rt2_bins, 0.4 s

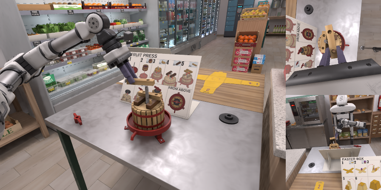R 676 -98 242, 16 -44 -88, -95 -32 -1, 21. Camera 241 -484 449, 71 56 -43, 59 -80 -7

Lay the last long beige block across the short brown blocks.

0 137 127 88 127 128 78 235
